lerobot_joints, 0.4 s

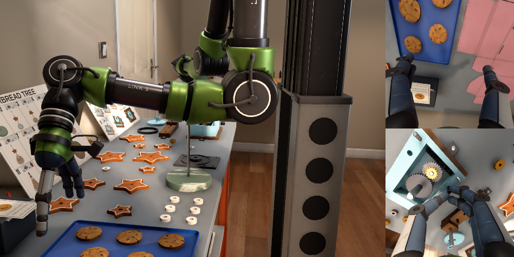R joints 71 13 76 -34 -78 -111, 187 -689 932, 3 9 -100, 74 67 8, 0, tips 0 -9 145, 12 8 147, -12 3 145. L joints 3 -9 109 -40 -94 -102, 409 310 983, 0 0 -100, 5 100 0, 126, tips 0 75 145, 12 -74 147, -12 -74 147. Torso joints 816. Base. Camera 151 960 1302, 2 -97 -25, -100 -2 1
{"right_j1.pos": 71.0, "right_j2.pos": 13.4, "right_j3.pos": 76.0, "right_j4.pos": -33.8, "right_j5.pos": -78.4, "right_j6.pos": -110.5, "right_grip.pos": 0, "right_thumb_x.pos": 0.0, "right_thumb_y.pos": -8.7, "right_thumb_z.pos": 144.9, "right_index_x.pos": 11.5, "right_index_y.pos": 8.4, "right_index_z.pos": 147.1, "right_middle_x.pos": -11.5, "right_middle_y.pos": 2.9, "right_middle_z.pos": 145.2, "left_j1.pos": 3.5, "left_j2.pos": -8.6, "left_j3.pos": 109.0, "left_j4.pos": -39.8, "left_j5.pos": -93.8, "left_j6.pos": -101.7, "left_grip.pos": 100, "left_thumb_x.pos": 0.0, "left_thumb_y.pos": 75.2, "left_thumb_z.pos": 145.4, "left_index_x.pos": 11.5, "left_index_y.pos": -74.1, "left_index_z.pos": 146.5, "left_middle_x.pos": -11.5, "left_middle_y.pos": -74.1, "left_middle_z.pos": 146.5, "t1.pos": 816.0, "forward.pos": 0.0, "left.pos": 0.0, "turn_left.pos": 0.0}

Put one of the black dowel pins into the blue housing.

{"right_j1.pos": 71.0, "right_j2.pos": 13.6, "right_j3.pos": 74.7, "right_j4.pos": -33.9, "right_j5.pos": -77.4, "right_j6.pos": -109.8, "right_grip.pos": 0, "right_thumb_x.pos": 0.0, "right_thumb_y.pos": -6.7, "right_thumb_z.pos": 143.9, "right_index_x.pos": 11.5, "right_index_y.pos": 1.8, "right_index_z.pos": 144.5, "right_middle_x.pos": -11.5, "right_middle_y.pos": 3.9, "right_middle_z.pos": 145.2, "left_j1.pos": 3.5, "left_j2.pos": -8.5, "left_j3.pos": 108.9, "left_j4.pos": -39.8, "left_j5.pos": -93.8, "left_j6.pos": -101.7, "left_grip.pos": 100, "left_thumb_x.pos": 0.0, "left_thumb_y.pos": 75.2, "left_thumb_z.pos": 145.4, "left_index_x.pos": 11.5, "left_index_y.pos": -74.1, "left_index_z.pos": 146.5, "left_middle_x.pos": -11.5, "left_middle_y.pos": -74.1, "left_middle_z.pos": 146.5, "t1.pos": 816.0, "forward.pos": 0.0, "left.pos": -0.1, "turn_left.pos": 0.0}
